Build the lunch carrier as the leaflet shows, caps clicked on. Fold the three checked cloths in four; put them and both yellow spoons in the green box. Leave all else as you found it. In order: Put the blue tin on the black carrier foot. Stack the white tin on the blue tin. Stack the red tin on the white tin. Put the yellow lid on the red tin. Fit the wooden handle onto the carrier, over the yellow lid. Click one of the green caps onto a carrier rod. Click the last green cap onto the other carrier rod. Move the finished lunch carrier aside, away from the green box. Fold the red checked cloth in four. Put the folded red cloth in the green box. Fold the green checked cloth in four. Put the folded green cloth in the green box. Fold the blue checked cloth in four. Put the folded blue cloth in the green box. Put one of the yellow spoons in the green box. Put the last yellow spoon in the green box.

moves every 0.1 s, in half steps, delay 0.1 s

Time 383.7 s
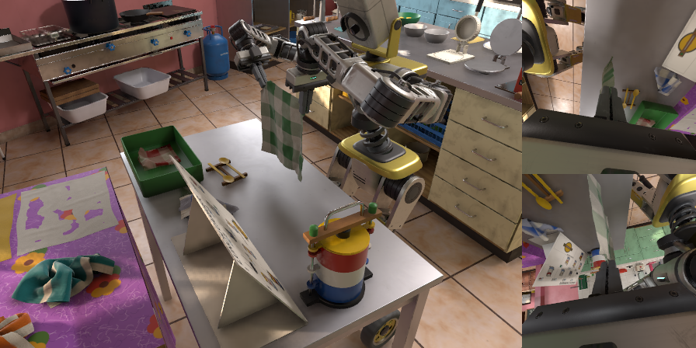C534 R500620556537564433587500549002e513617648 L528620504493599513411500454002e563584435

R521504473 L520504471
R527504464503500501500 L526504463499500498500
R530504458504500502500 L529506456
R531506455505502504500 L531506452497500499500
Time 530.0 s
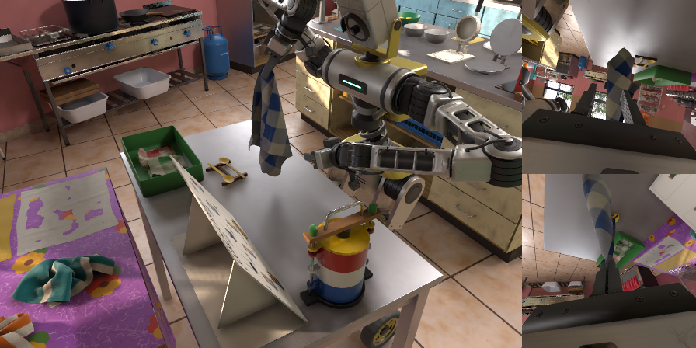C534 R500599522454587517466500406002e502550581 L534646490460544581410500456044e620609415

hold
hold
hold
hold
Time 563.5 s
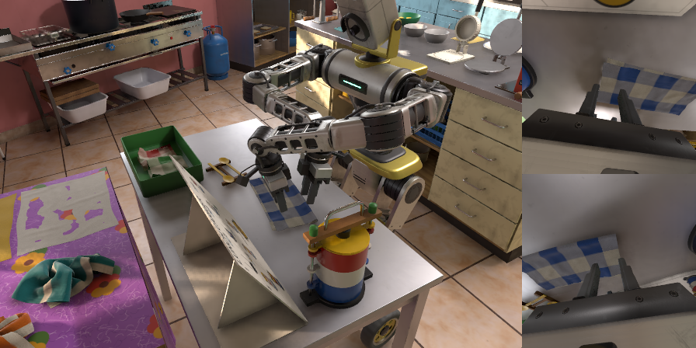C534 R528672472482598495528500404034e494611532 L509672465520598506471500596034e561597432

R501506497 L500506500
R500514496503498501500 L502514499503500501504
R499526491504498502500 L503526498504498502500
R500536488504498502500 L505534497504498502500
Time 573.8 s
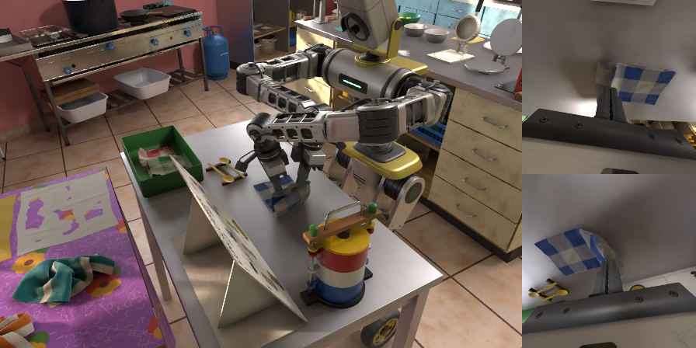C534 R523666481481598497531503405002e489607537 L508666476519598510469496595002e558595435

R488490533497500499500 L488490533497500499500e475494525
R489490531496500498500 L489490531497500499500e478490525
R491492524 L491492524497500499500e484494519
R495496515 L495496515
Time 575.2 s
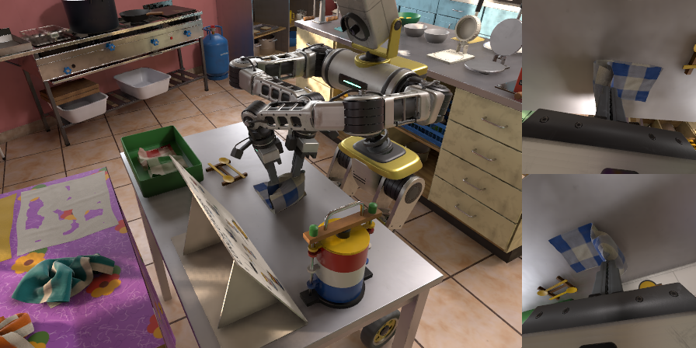C534 R520663490482598495531501405002e483605546 L505664485520598507469499595002e552593442

R499504522494494499500 L501500521496496498500
R499506529494494499500 L501502525493492497500
R500510533493494497500 L501508528493492497500
R497516533493494497500 L497514530493494497500
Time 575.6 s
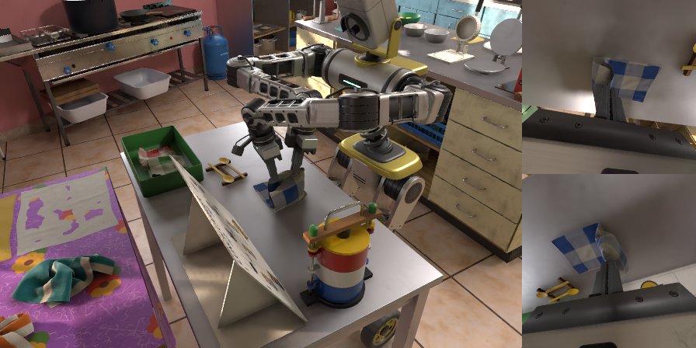C534 R521664495483598490535497406002e480606551 L505664489521598504465504594002e550593444

R494522532493496497500 L495520529491496496500
R493524530492496495500 L494524528491498496500
R493524530491498496500 L494524528493498497500
R495526529491498496500 L494524528493496497500
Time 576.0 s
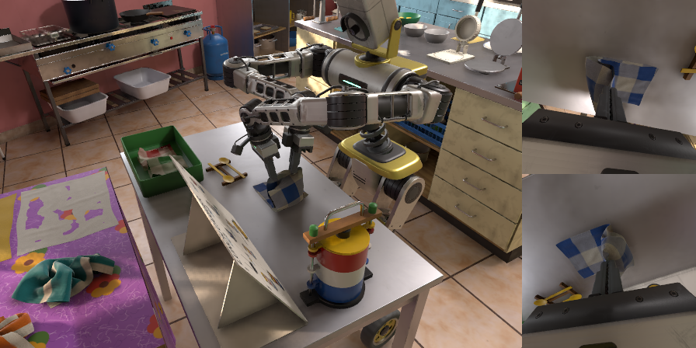C534 R519669502486598484538490408002e477609560 L504669496523597499463510592002e545595451

R494526528492496495500 L491526527491496496500e478508540
R491526527492496495500 L491528527491498496500
R489526528491498496500 L491526527491498496500
R491528527492498498500 L493528526491498496500
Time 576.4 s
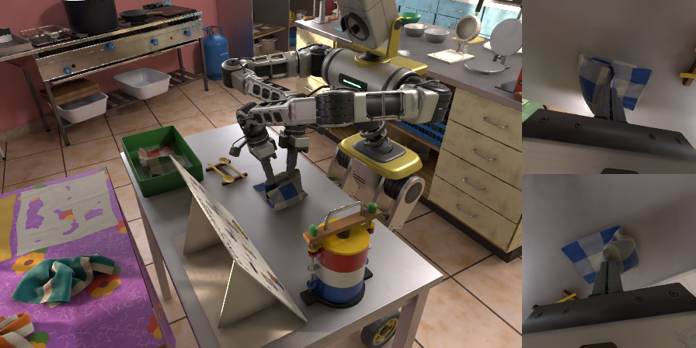C534 R518674508489597477539483410002e475613571 L503674502526596493461517590002e540597459

R490528525492498498500 L491528527493498497500
R490526525492498495500 L490526525493498497500
R491524524492498495500 L491524524492498498500
R491522524493500497500 L490520522493500497500
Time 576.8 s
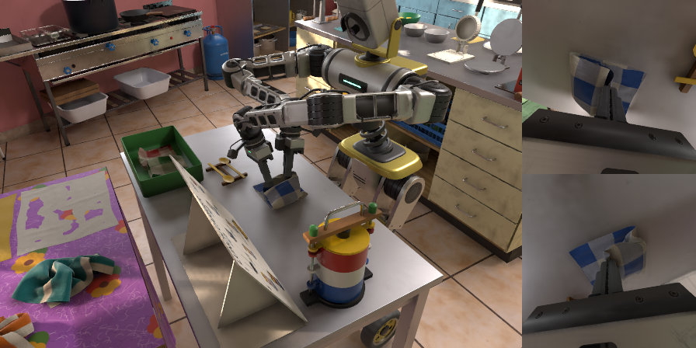C534 R516680513492595471540477411002e474617583 L501680507529595488460523589002e536603468

R490518522494500499500 L490518522494500499500e490532532
R490516522496500498500 L489518521494500499500
R491514520496500498500 L491516520496500498500
R492512517496500498500 L492512517496500498500
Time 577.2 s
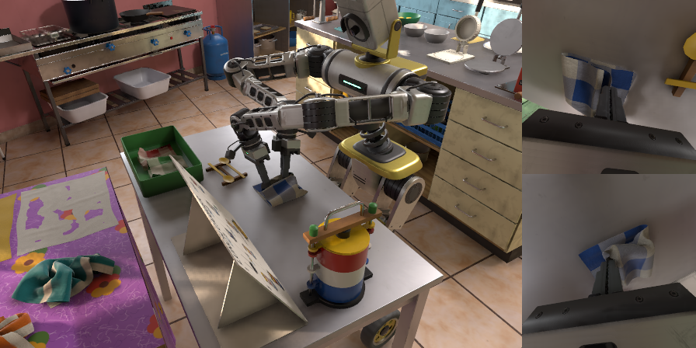C534 R514684518494594467540472412002e475620593 L498684512530594484460528587002e534609476

R494512513 L494510513e497522521
R496508509497500499500 L496508509e500524507
hold
hold
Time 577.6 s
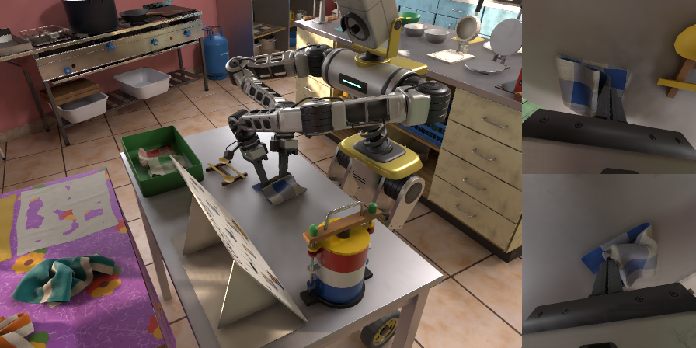C534 R513686521494594465539470413002e476621599 L498686515531593483461529587002e534613481

hold
R499500503500498500500 L498500501498498501500
R497500507 L497500502
R494500513500496500500 L494500506500496500500
R493500519502494499510 L494500509500496500505e499520510
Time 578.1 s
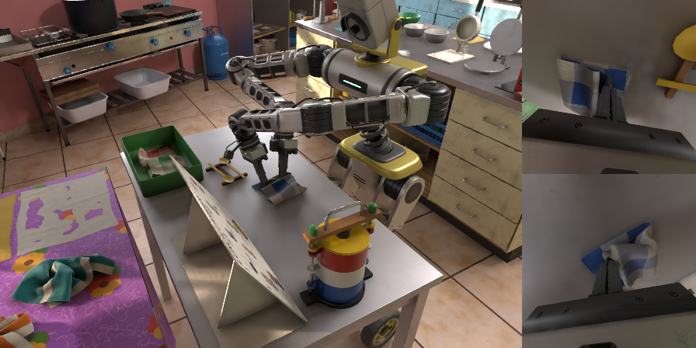C534 R512686522495594465540470413002e476621600 L497686515531593482460530587002e534614481

R493500519502496499505 L494498509500496500500e501530506
R495500515500496500500 L494500506500496500507e501530506
R496500509500498500497 Le503522501
R496500505501500502503 L499500503500498500505
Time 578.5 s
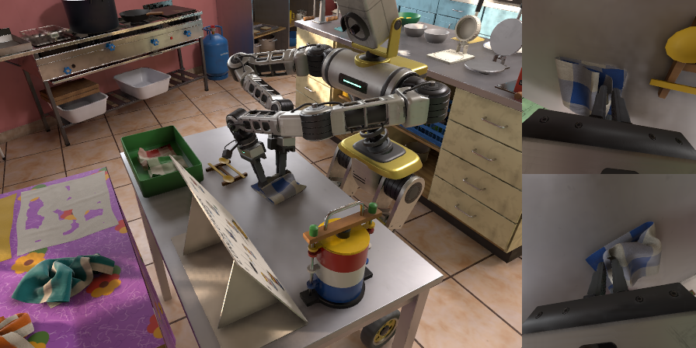C534 R511686525496594466543471415012e478619605 L496686516532593484457530585010e534618483

R496500505503500501500 L499500506501498502500
R497500507506498501500 L497500507504500502500
R491502512511500507500 L494502513509502504500
R488502519518500510500 L489502521514500508500
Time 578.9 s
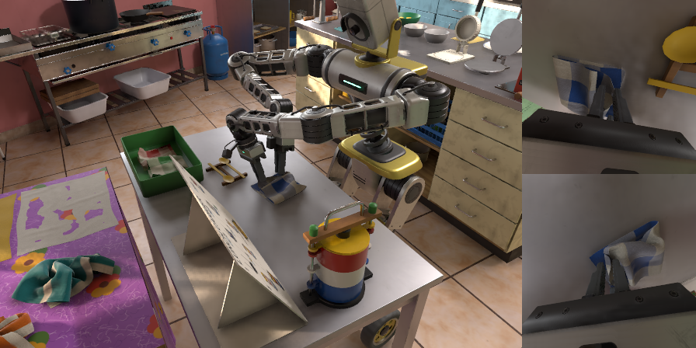C534 R510686527496595468544473414015e478619606 L495686517531594485456528585015e534620483

R487500525525500513500 L485500526519500512500
R486496527526500515504 L485496526522500512503
R489488524522500512500 L486488523521500511500
R490478518520500509503 L490478518518500510507
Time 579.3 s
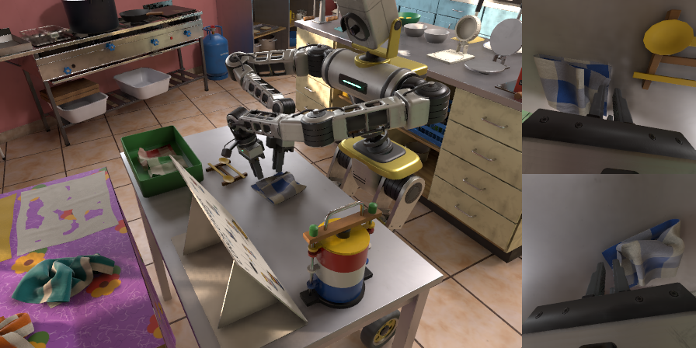C534 R508686532487598483546491411019e476617600 L493686522524597498455513588015e535621479

R495464508514500508500 L493464507514500508500
R501454497508500505504 L498454497509500504504
R506450491504500502500 L501450490504500502500
R507450489 L503450486
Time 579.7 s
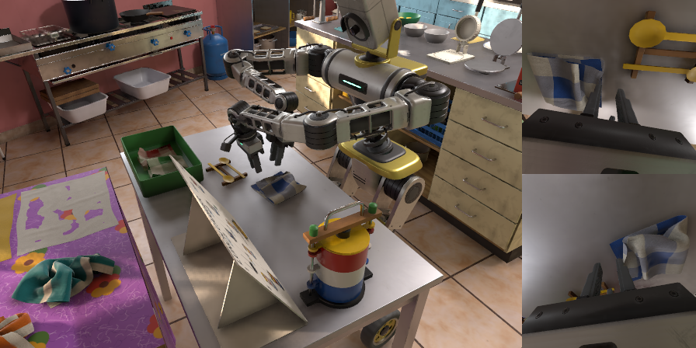C534 R507679534482598494546503411026e474612595 L491679524519598508454501589026e536618473

R506460487 L504460488
R504474491 L502474492
R502488496 L501488497
R502498499500500500503e500488496 L502496499502500499503
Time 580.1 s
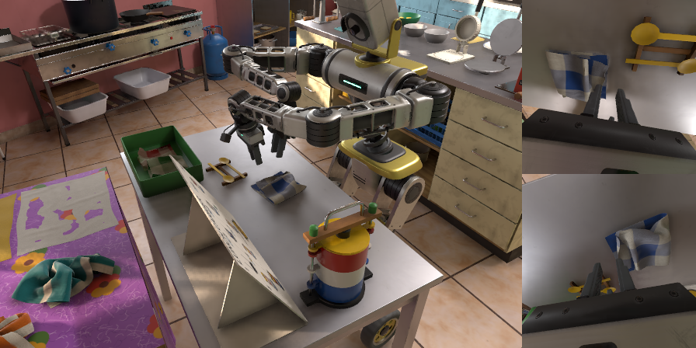C534 R508670531481598494546504411026e474607591 L492670522518598509454501589026e536614470

Re499490498 L500500500
L500502500500500500500
L500502500
hold
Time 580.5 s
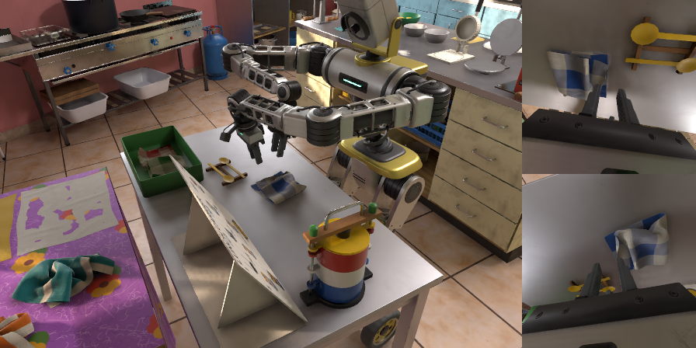C534 R508670531481598494546504411029e474606590 L492670522518598509454500589029e536614470

hold
R501498497499500498500 L503494486500496500500
R501498494 L508488471502492499503
R503498489501498497500 L515480453501488497500
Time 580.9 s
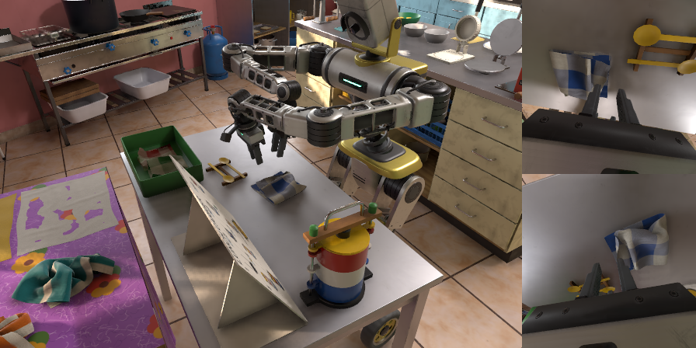C534 R508670531482598494546503411029e474606590 L492669520518598509453500588031e536614468

R505496485500498496503 L521474435502482496503
R507496481499496494500 L526470425502478496500
R509496480499496494500 L528468421502476496503
R509498476500496496500 L536466426504474495500e546488426
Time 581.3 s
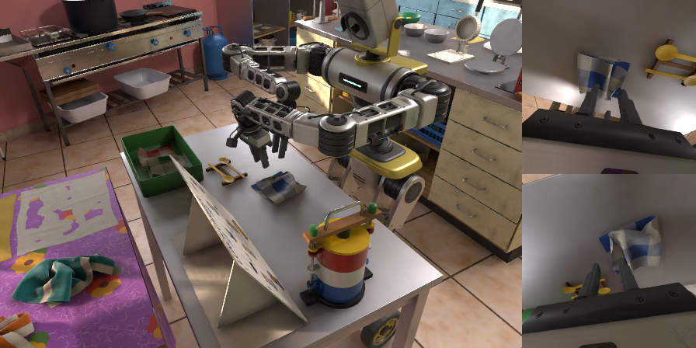C534 R509669528486599493548501412032e474606589 L497663506519597513441500580038e542612455

R510500470501496494500 L544468435507470493500e552488428
R511502465503494493500 L548470442508468495500e557488429
R512502462503494493504 L551470445507468493504e565494434
R512502462502494496500 L553468446507468493500
